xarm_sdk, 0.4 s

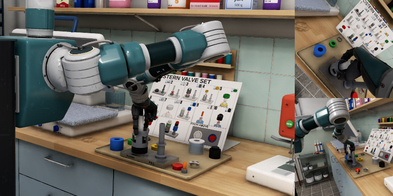R 488 -7 109, 0 0 -100, 95 31 0, 49, tips 15 12 125, 25 75 126, 6 78 125, -10 40 66, -21 39 60. Base. Camera -619 -880 469, 78 60 -17, 61 -79 4
arm.set_servo_cartesian([488.0, -6.7, 108.6, 179.8, -0.1, 108.3])
arm.set_gripper_position(435)
arm.move_thumb(15.1, 12.3, 124.5)
arm.move_index(24.5, 74.8, 126.0)
arm.move_middle(6.5, 78.0, 125.0)
arm.move_ring(-9.6, 40.0, 65.8)
arm.move_little(-21.2, 38.8, 59.6)
base.move(0.0, 0.0, 0.0)

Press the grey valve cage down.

arm.set_servo_cartesian([488.5, -9.1, 107.6, 179.5, -0.4, 56.7])
arm.set_gripper_position(277)
arm.move_thumb(16.2, 29.7, 122.5)
arm.move_index(22.4, 65.4, 123.5)
arm.move_middle(5.6, 66.9, 123.0)
arm.move_ring(-9.6, 40.0, 61.5)
arm.move_little(-20.1, 38.8, 55.3)
base.move(-0.1, 0.0, 0.0)
